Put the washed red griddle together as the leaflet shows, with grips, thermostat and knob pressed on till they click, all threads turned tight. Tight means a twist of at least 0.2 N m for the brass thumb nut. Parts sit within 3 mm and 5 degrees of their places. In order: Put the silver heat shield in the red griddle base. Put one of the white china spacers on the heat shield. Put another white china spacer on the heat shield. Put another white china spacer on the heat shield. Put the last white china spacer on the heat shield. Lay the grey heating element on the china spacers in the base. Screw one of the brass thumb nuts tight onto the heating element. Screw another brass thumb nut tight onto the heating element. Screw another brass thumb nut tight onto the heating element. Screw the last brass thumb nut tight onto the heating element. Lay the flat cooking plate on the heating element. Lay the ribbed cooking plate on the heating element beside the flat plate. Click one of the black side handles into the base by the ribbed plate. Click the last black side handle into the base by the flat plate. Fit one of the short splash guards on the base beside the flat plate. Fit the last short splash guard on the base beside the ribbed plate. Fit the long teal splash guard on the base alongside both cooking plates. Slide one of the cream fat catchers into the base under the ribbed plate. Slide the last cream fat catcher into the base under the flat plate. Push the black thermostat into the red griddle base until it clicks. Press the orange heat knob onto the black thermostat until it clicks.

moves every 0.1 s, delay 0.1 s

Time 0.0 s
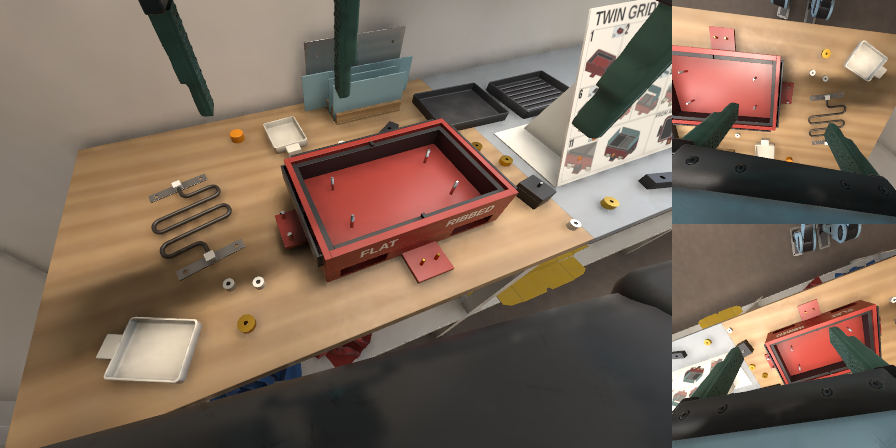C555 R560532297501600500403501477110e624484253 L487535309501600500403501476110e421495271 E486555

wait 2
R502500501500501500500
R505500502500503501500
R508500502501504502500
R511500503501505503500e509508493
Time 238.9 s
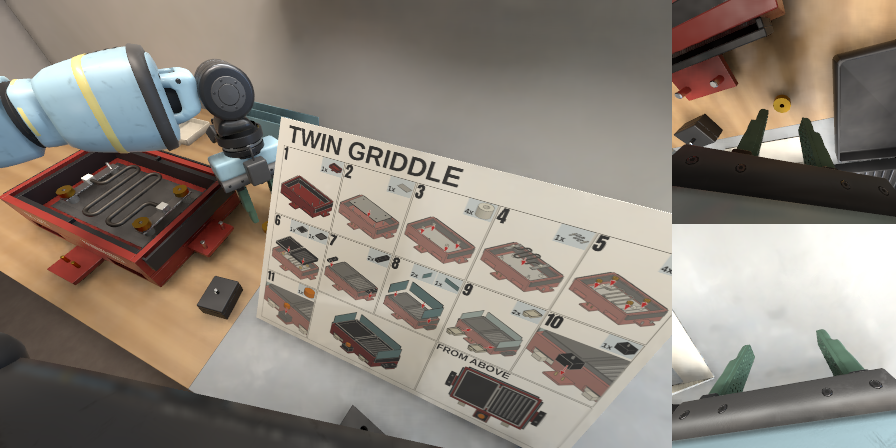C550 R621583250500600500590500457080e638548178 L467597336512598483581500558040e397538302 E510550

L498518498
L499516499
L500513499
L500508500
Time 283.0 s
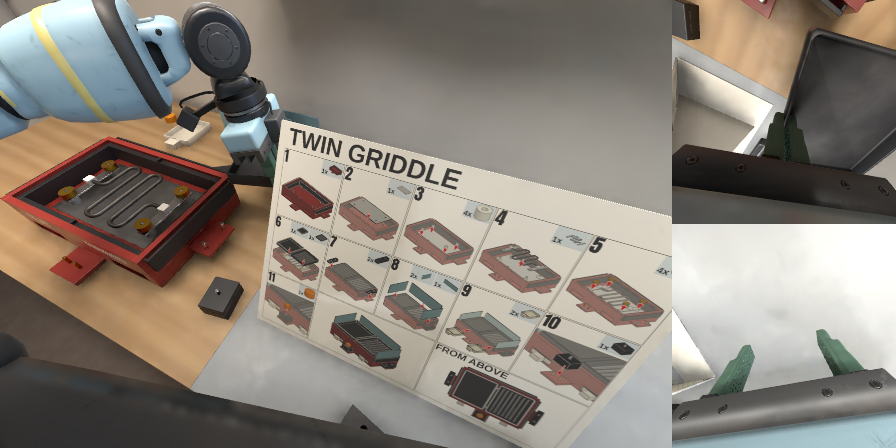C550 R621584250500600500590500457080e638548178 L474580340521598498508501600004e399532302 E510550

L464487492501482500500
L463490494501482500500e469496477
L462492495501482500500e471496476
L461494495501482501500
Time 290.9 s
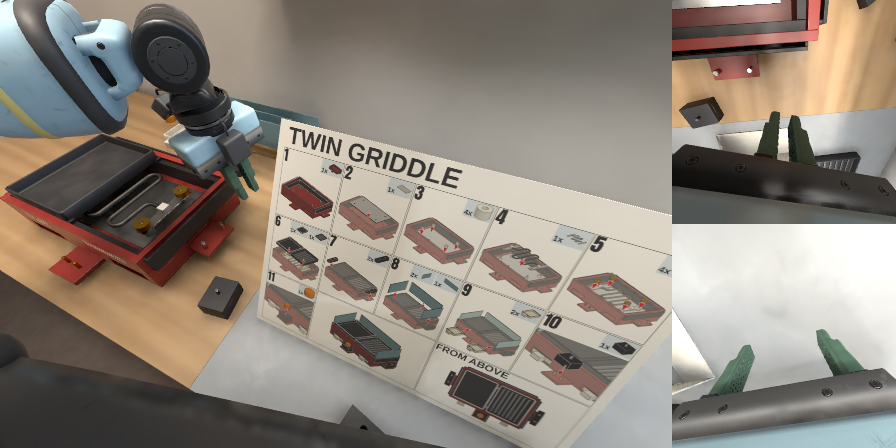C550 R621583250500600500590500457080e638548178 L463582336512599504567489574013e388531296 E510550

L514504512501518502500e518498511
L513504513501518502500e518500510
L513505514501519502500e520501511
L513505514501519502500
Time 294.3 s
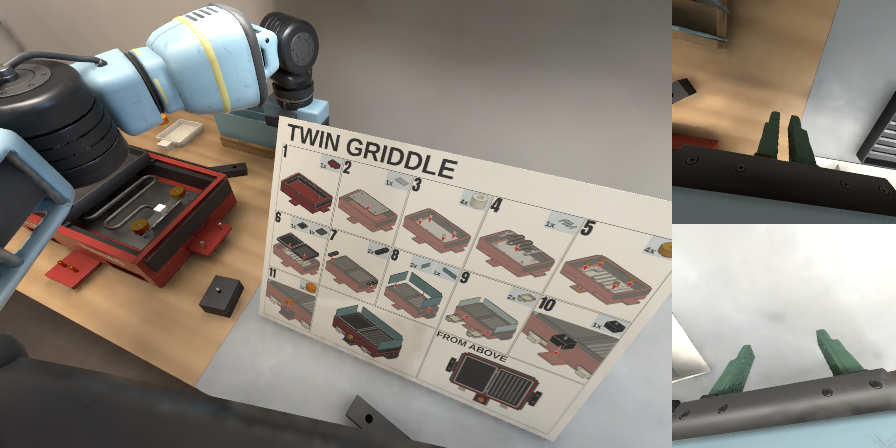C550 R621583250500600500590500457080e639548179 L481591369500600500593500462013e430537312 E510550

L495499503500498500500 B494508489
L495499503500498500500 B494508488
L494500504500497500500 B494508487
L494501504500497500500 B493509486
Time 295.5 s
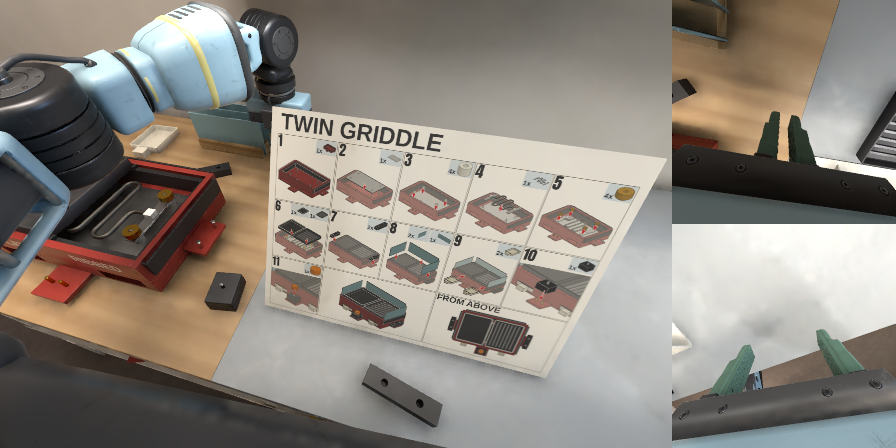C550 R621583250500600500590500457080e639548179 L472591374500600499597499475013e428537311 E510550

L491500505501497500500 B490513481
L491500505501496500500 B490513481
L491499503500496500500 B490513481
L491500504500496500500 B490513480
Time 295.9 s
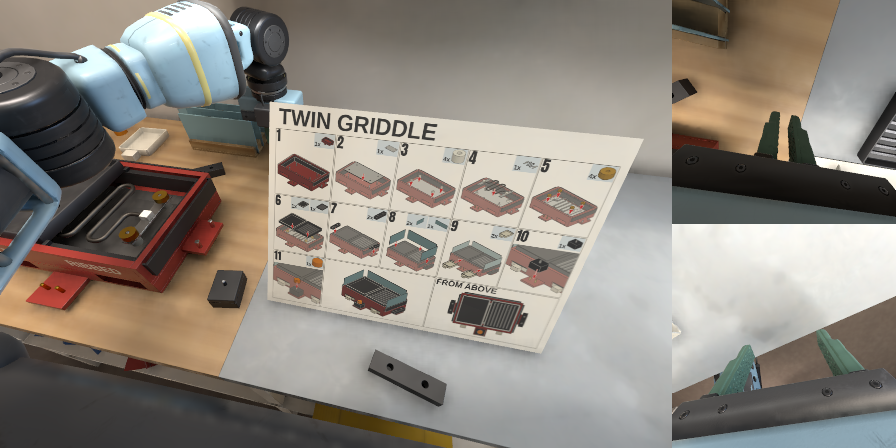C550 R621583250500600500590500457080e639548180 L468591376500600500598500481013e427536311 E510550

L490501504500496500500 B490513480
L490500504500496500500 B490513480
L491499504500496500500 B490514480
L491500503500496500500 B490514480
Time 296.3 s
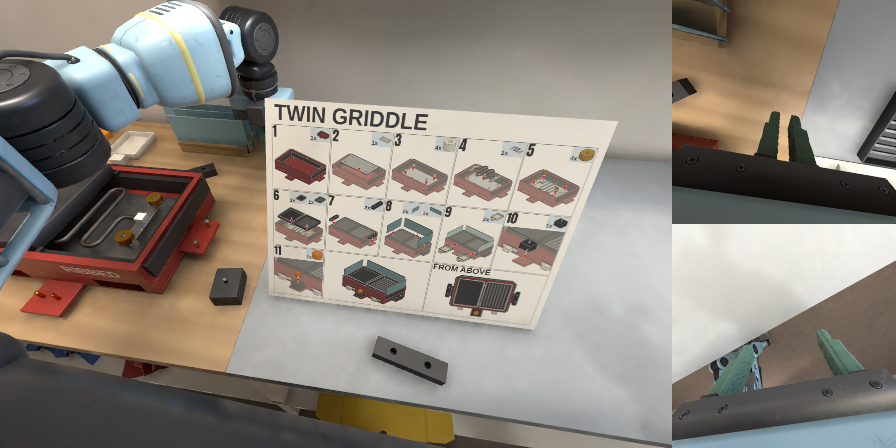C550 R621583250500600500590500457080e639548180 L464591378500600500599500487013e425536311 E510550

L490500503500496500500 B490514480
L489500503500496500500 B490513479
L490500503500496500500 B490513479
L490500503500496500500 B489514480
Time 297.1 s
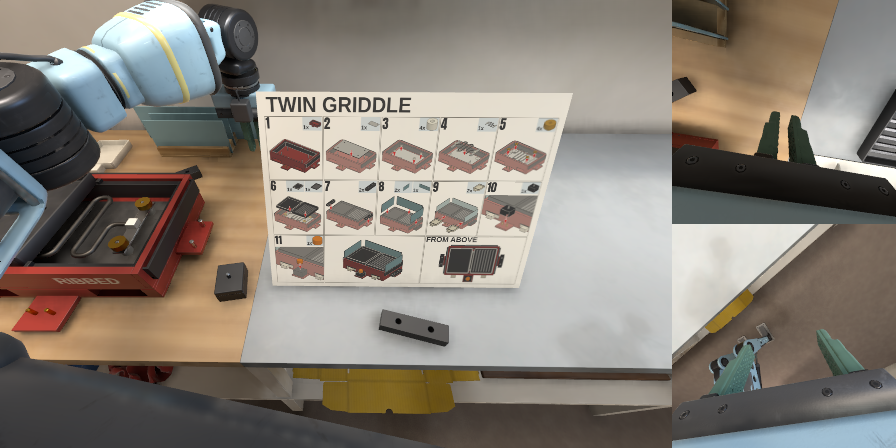C550 R621583250500600500590500457080e639548180 L455591380501600500600499499013e422537311 E510550

L491500502500496501500 B491513481
L491500501500496500500 B491513481
L490500502500496500500 B491512481
L491501502500497500500 B490512482
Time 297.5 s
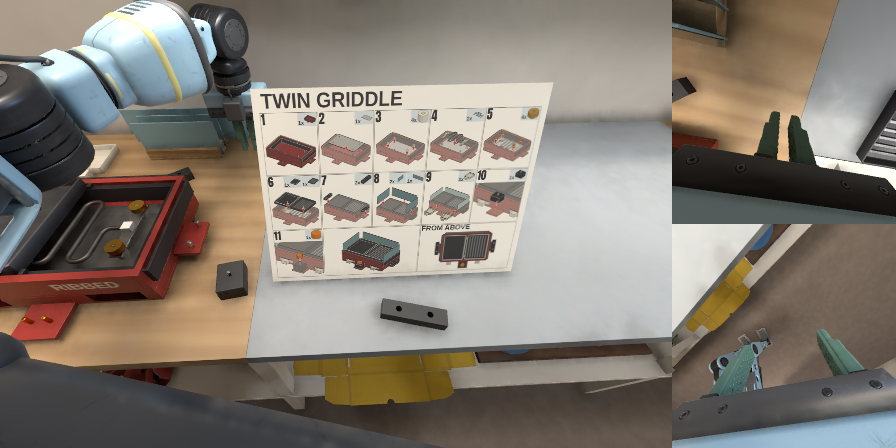C550 R621583250500600500590500457080e639548179 L451591381501600500600499505013e420537310 E510550

L492500501500497500500 B491512483
L491500500500496500500 B491512483
L491500501500496500500 B492511483
L492500501500497500500 B492510484
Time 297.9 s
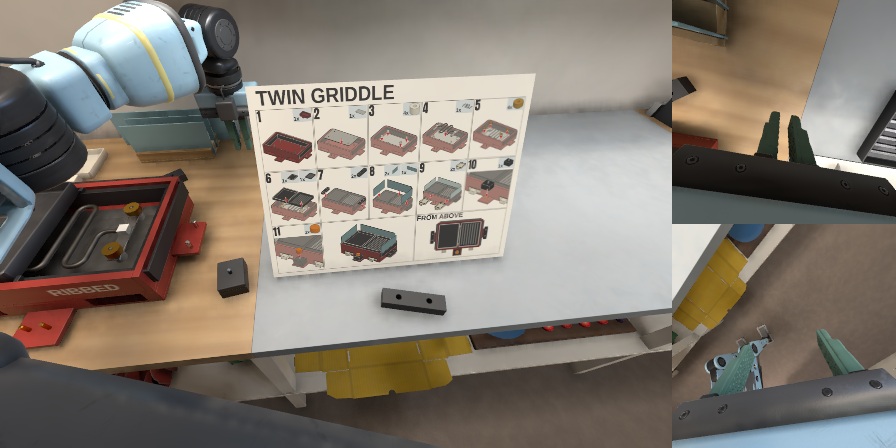C550 R621583250500600500590500457080e639548179 L447591381500600500599500511013e418537310 E510550

L493500501500497500500 B492510485
L493500501500497500500 B492510485
L492500501500498500500 B493510485
L493500500500498500500e496496499 B494509487
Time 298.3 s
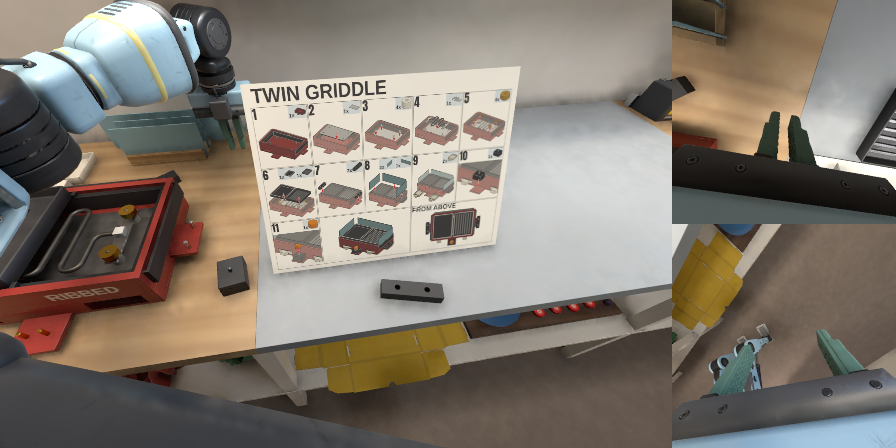C550 R621583250500600500590500457080e639548179 L444591382500600500599500515013e417537310 E510550

L494500501500497500500 B494508488
L495500501 B494508488
L495499500500498500500 B494507489
L494500500500498500500 B495507490
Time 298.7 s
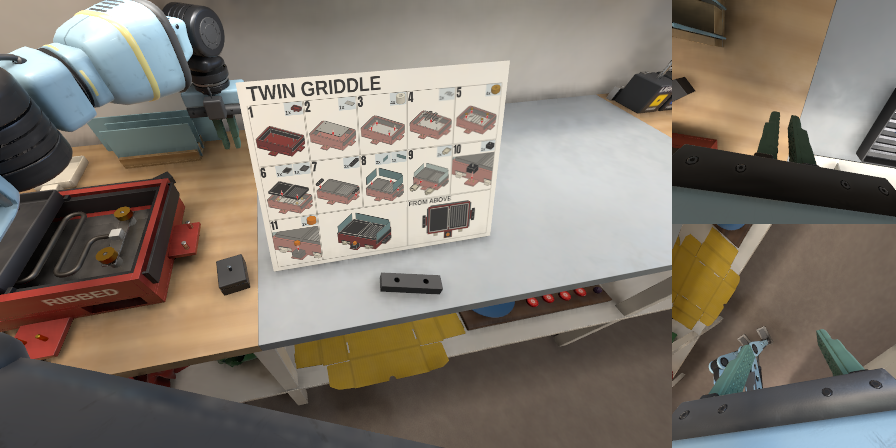C550 R621583250500600500590500457080e639548179 L441590382500600500598500518013e415536309 E510550

L495500500500498500500 B495506491
L496501500500498500500 B496506492
L496500500 B496505492
L497500500500499500500 B497504493
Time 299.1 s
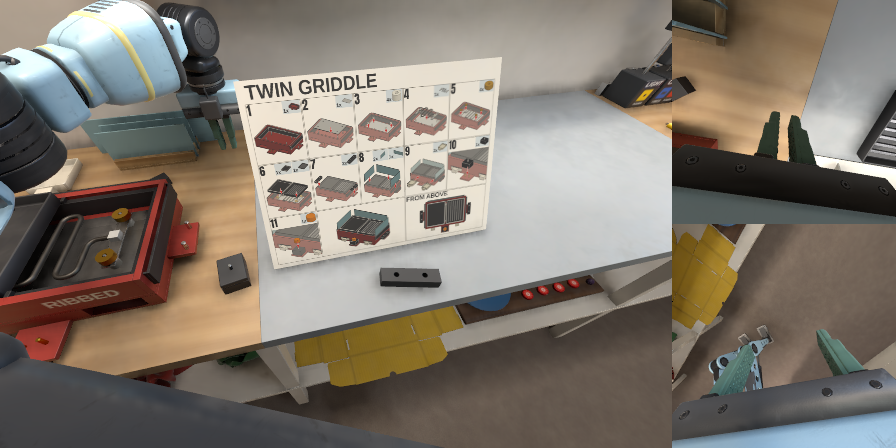C550 R621583250500600500590500457080e639548179 L439590382500600500598500521013e414536309 E510550

L498500500500499500500 B497504494
L498500500500499500500 B497503496
L498500500500499500500 B498502497
B499502497
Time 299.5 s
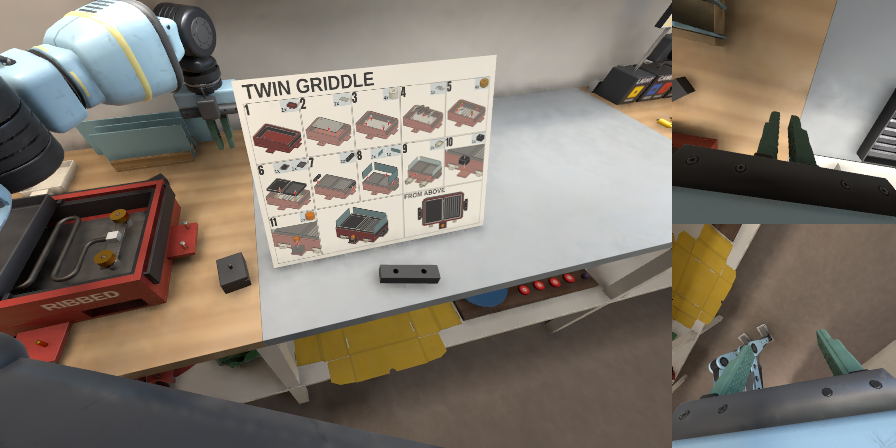C550 R621583250500600500590500457080e639548178 L437591382500600500597500523013e413536309 E510550

L500500501
hold
L497500501500499500500 B499500500
L496500500 B499501499
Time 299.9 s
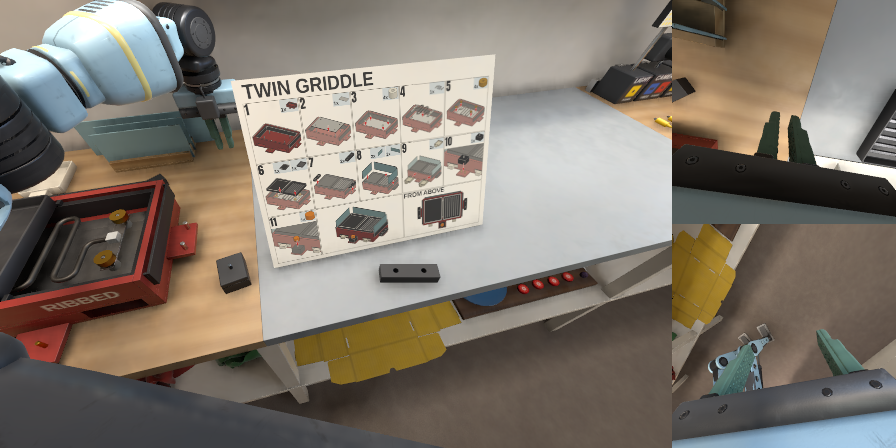C550 R621583250500600500590500457080e638548178 L437590382500600500597500523013e413536309 E510550

B500502497
L498500499 B500503496
L498500499500499500500 B499504496
L497500498 B499504495
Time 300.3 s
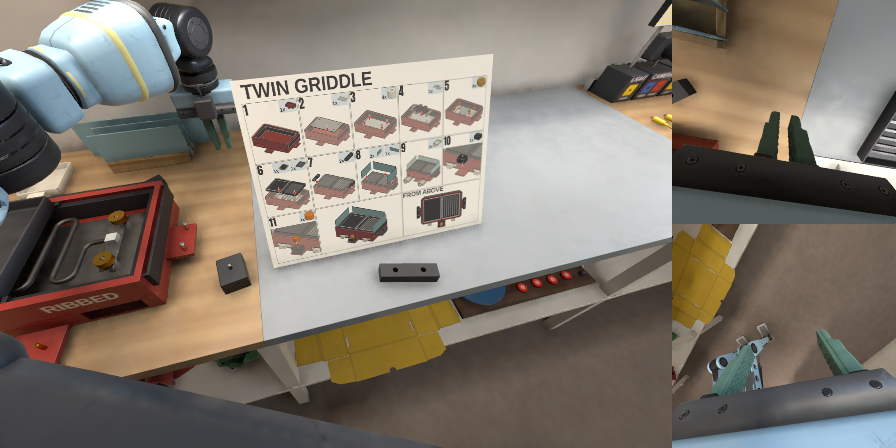C550 R621583250500600500590500457080e639548178 L436591381500600500597500524013e412536308 E510550

L497500497500499500500 B499505494
L497500498500498500500 B499506493
L497500498500498500500 B498506492
L496500497500498500500 B498507491
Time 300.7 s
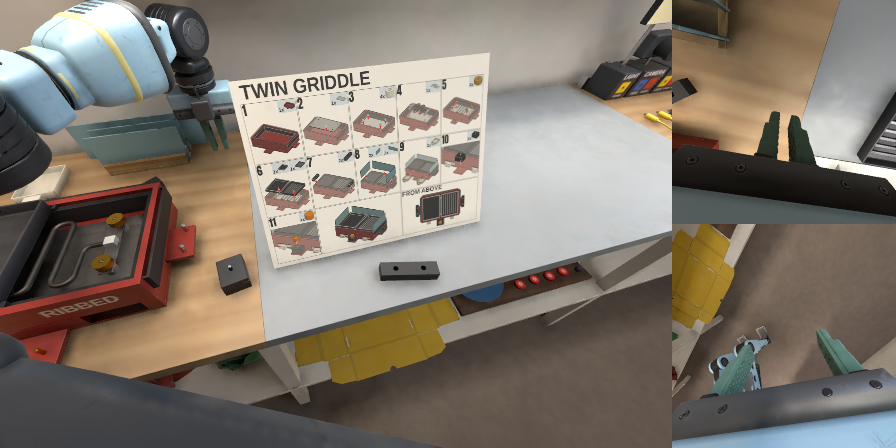C550 R621583250500600500590500457080e639548178 L435590380500600500596500527013e410536307 E510550

L496500495500498500500 B498508490
L495500496500498500500 B498509490
L495500496500498500500 B498510489
L495500495500498500500 B498510488
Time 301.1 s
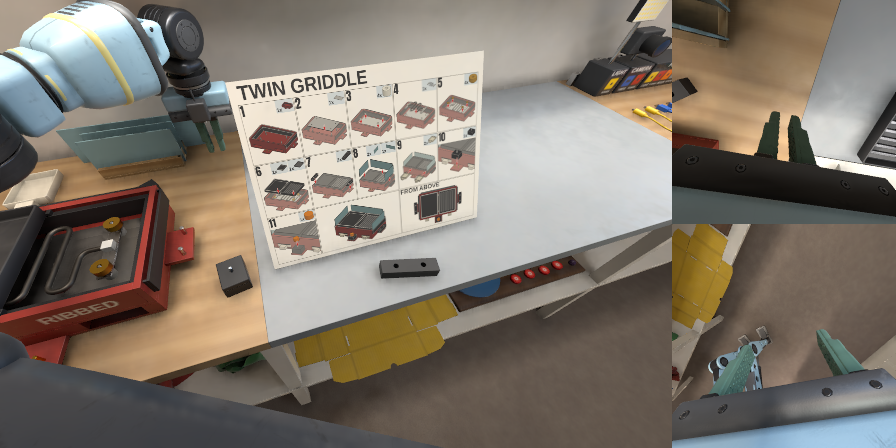C550 R621583250500600500590500457080e639548179 L433590379500600500596500529013e407536306 E510550

L495500495500497500500 B498510487
L495500495500497500500 B498511486
L494500494500497500500 B497512485
L494501494500497500500 B497513485
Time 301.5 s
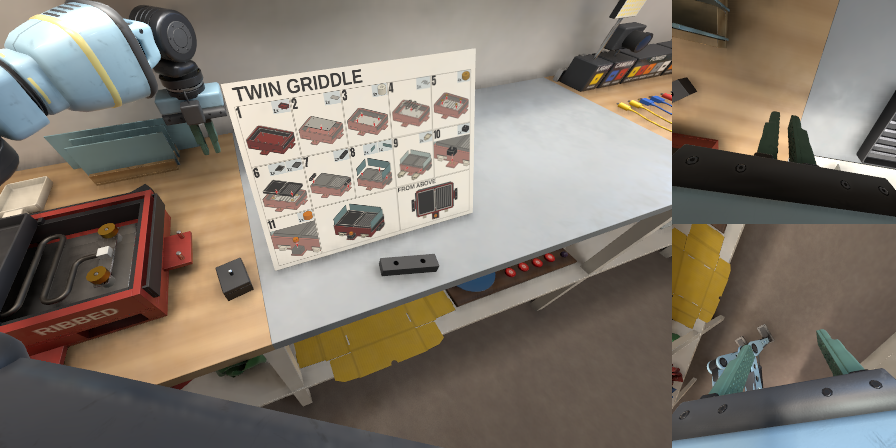C550 R621583250500600500590500457080e639548179 L430590376500600500594500533013e403536304 E510550

L494500493500497500500 B497514484
L494500493500497500500 B497514483
L493500493500497500500 B497514483
L494500493500496500500 B497514483
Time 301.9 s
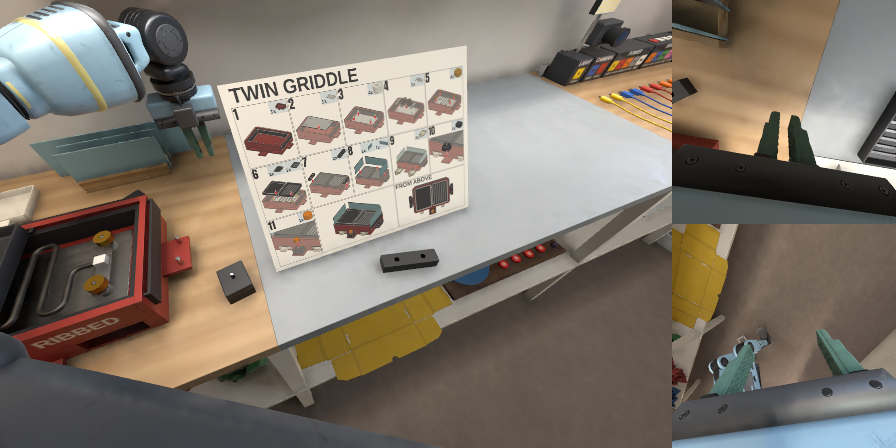C550 R621583250500600500590500457080e639548179 L428590373500600500593500538013e399536302 E510550

L494500492500496500500 B497515482
L494500492499496500500 B497515481
L493500492499496500500e491497494 B497516481
L494500491500496500500e489496493 B497516481
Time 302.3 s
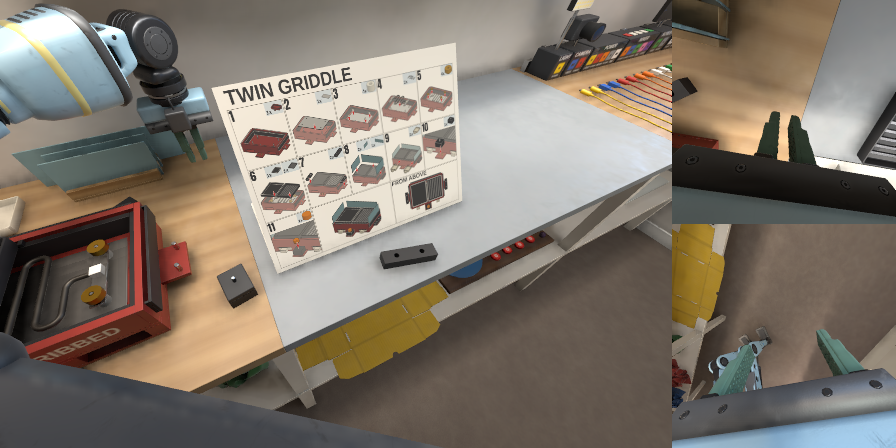C550 R621583250500600500590500457080e639548179 L425590370500600500590500544013e394536300 E510550

L493500491500497500500 B497516480
L493500491500496500500 B496516480
L494500491500496500500 B496517480
L494500491500496500500 B496517480
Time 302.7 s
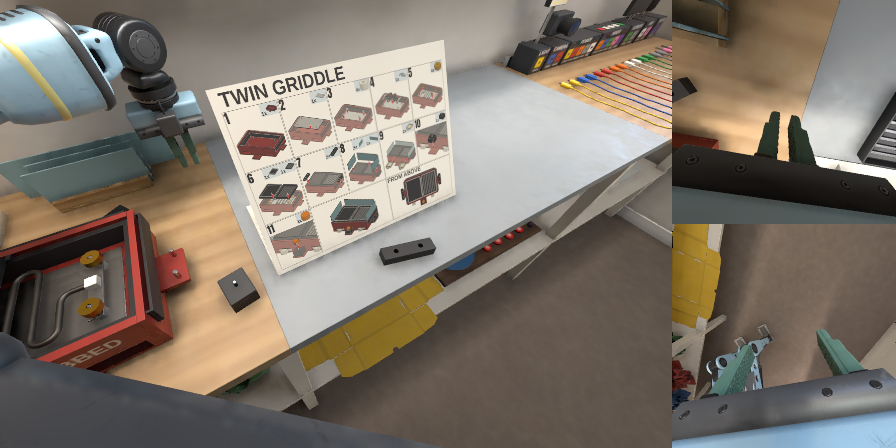C550 R621583250500600500590500457080e639548179 L422590366500600500587500549013e389535297 E510550

L494500491500496500500 B497517479
L494500491500496500500 B497517480
L494500491500496500500 B497517480
L495500490500496500500 B496517480
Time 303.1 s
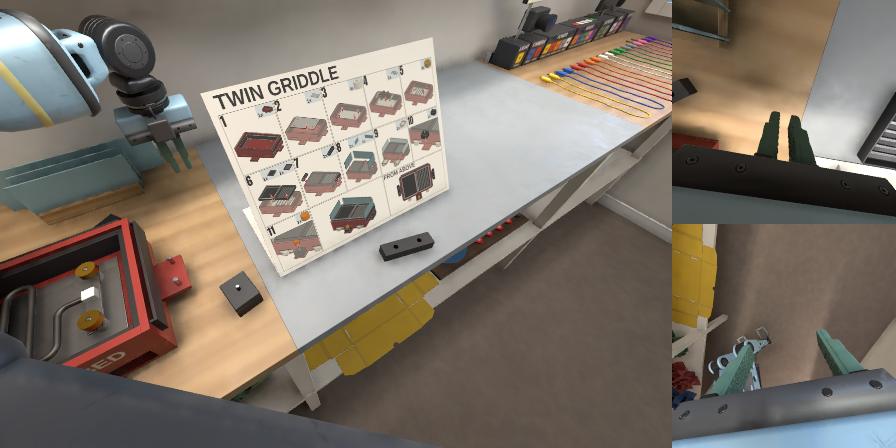C550 R621583250500600500590500457080e639548179 L420590362500600500584500554013e385536293 E510550

L494500490500496500500 B496516480
L495500490500496500500 B496516480
L496500490500496500500 B497516480
L496500491500496499500 B497516480
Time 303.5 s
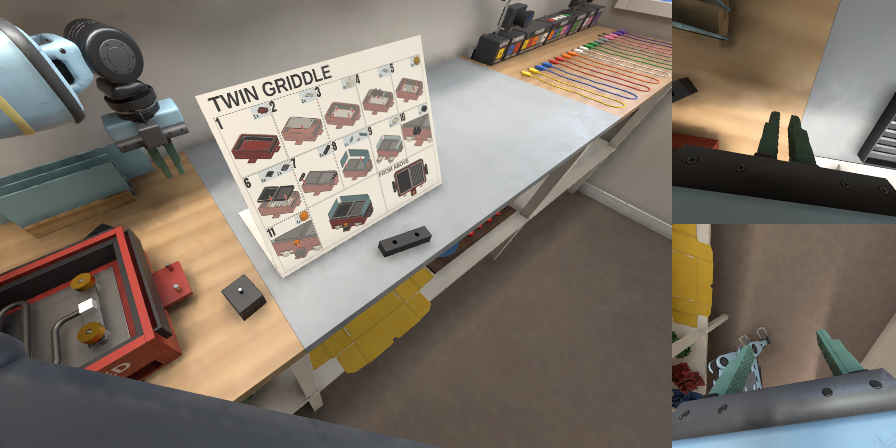C550 R621583250500600500590500457080e638548178 L418590358500600500581500559013e381536291 E510550

L495500491500496499500 B497516481
L495501490499497500500 B497516481
L495500490499497500500 B497516481
L497500491500496500500 B496515482
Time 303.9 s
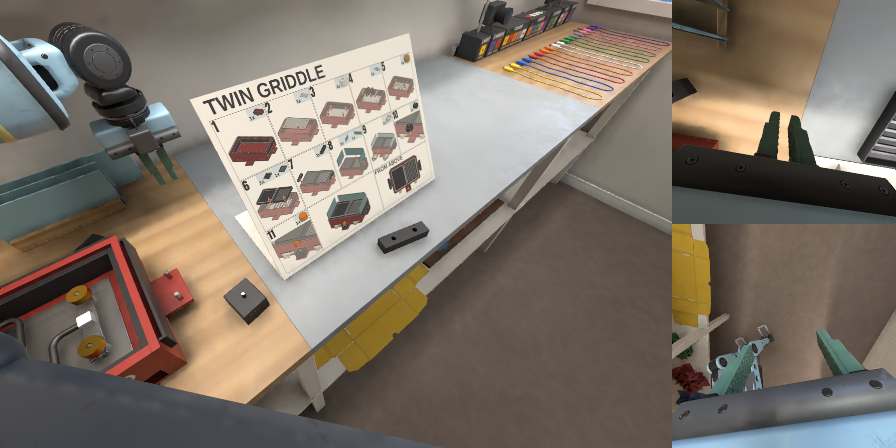C550 R621583250500600500590500457080e639548179 L416590353500600500577500563013e377537286 E510550

L497500491500496500500 B497514483
L497500491500497500500 B497514483
L497500492500497500500 B497514483
L496501492500497500500e494497493 B497514484
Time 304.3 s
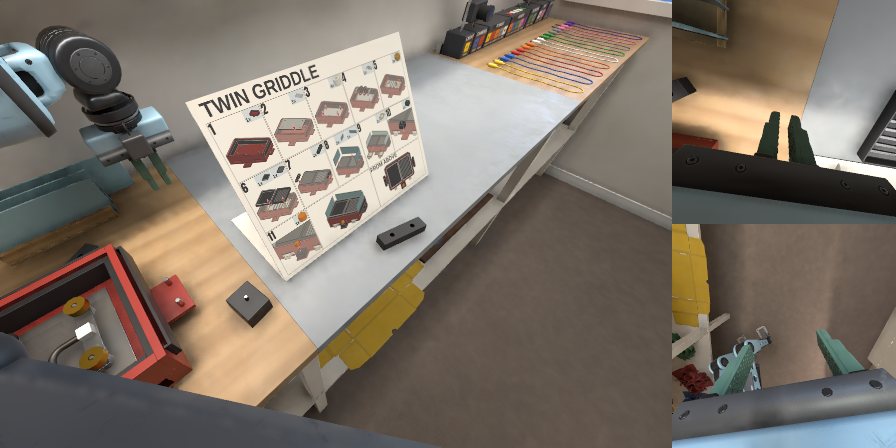C550 R621583250500600500590500457080e639548179 L414590349500600500574499568013e374537283 E510550

L496500492500497500500 B497513484
L498500492500497500500 B497512485
L499500493500497500500 B498511486
L498500493500497500500 B498511487
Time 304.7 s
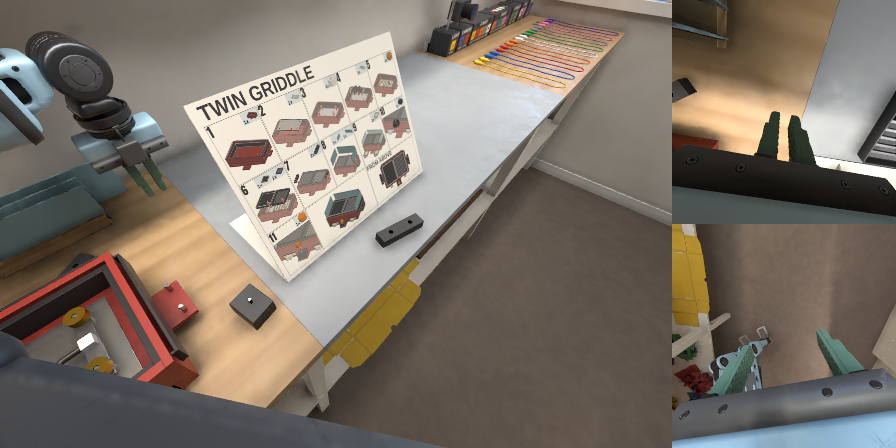C550 R621583250500600500590500457080e639548179 L413591346500600500570499571013e372537281 E510550

L498500494500497500500 B498510487
L498500494500498500500 B498510488
L499500494500498500500 B498509490
L498500495500498500500 B498508491
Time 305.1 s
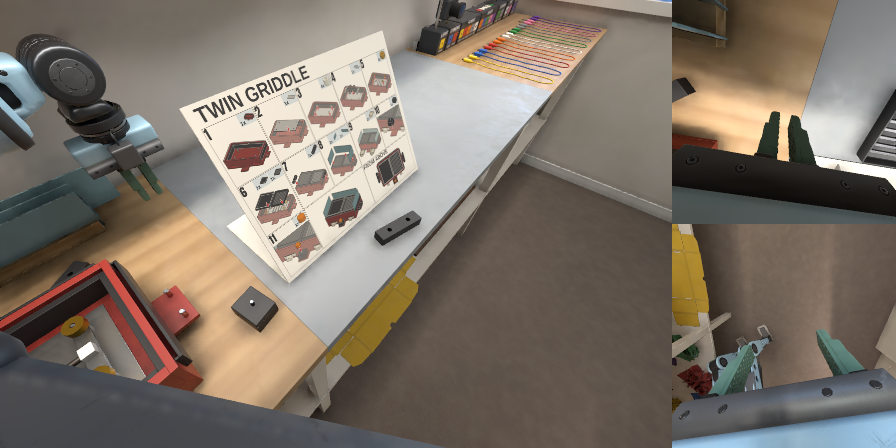C550 R621583250500600500590500457080e639548179 L412591343500600501568499574013e370537279 E510550

L498500495 B498507491
L499500496499498500500 B498507491
L500500497 B499506492
L500500497500499500500 B499505494
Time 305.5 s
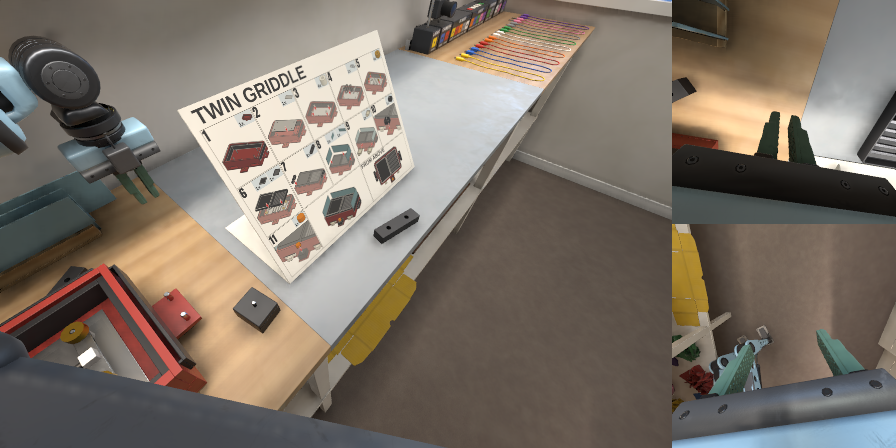C550 R621583250500600500590500457080e639548179 L412591341500600500565500576013e369537277 E510550

L500500497 B499504495
L499499497500499500500 B499504496
B500503497
L499500499 B500502498
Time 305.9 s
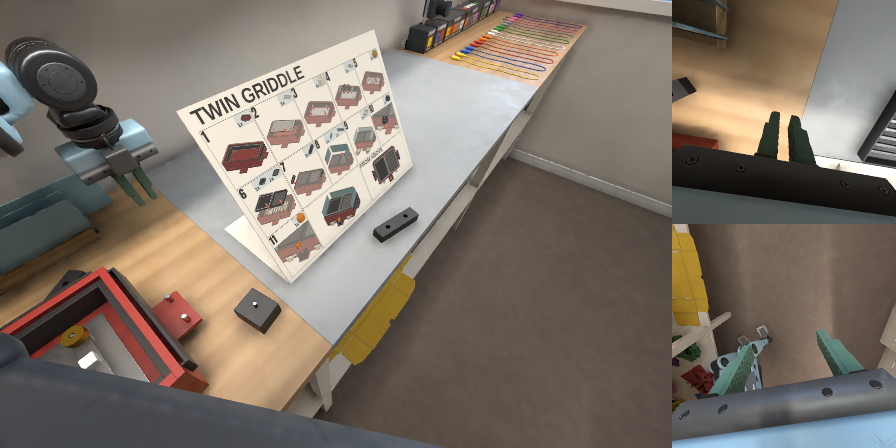C550 R621583250500600500590500457080e638548178 L411591340500600500565500576013e368538277 E510550

B500501498
hold
hold
hold
